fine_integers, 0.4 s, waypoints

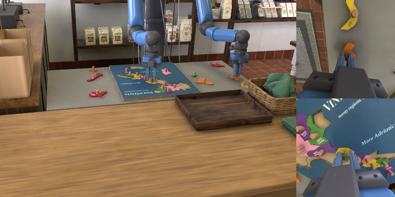R 474 -240 29, -1 0 -100, -49 -87 0, 26. L 527 277 18, 0 0 -100, -21 -98 0, 12. Base. Camera 2026 -867 719, -84 33 -44, 35 94 4
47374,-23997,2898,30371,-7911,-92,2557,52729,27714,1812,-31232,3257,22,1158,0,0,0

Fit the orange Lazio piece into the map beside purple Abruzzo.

47646,-26042,4665,30713,-6451,-68,3757,51959,24420,5054,-31338,1950,4,0,1,-5,-2
